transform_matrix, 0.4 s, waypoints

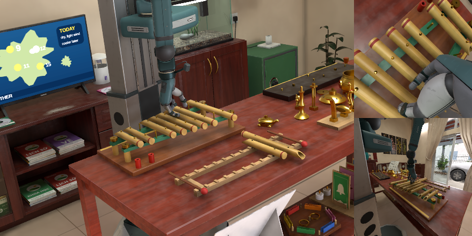R 270 -146 905, 15 58 -80, -21 -77 -60, 18, tips 15 24 124, 15 70 125, 6 45 70. Base. Camera 1426 -1499 1551, -61 70 -36, 77 63 -10
matrix: 0.966 -0.207 0.153 0.270 -0.257 -0.771 0.583 -0.146 -0.003 -0.603 -0.798 0.905; gripper: 0.018; thumb: 0.015 0.024 0.124; index: 0.015 0.070 0.125; middle: 0.006 0.045 0.070
base: 0.000 0.000 0.000

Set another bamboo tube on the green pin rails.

matrix: 0.966 -0.206 0.153 0.289 -0.257 -0.771 0.583 -0.151 -0.003 -0.603 -0.798 0.923; gripper: 0.019; middle: 0.006 0.043 0.074
base: 0.000 0.000 -0.001
